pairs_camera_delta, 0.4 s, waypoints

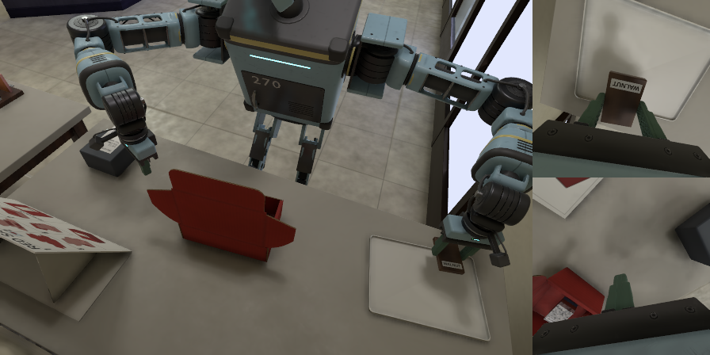R -328 -21 851, -5 65 76, -68 -58 45, 0. L 456 187 775, -4 65 76, -98 -16 9, 55. Base. Camera 778, 4 -65 -76

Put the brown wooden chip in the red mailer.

R: position x=+0 y=+1 z=+0 grip=+1 | L: position x=-156 y=-38 z=-2 rotation rx=+1.5 ry=-17.0 rz=-20.1 grip=-10 | base forward=+0 left=+0 turn_left=+0.0
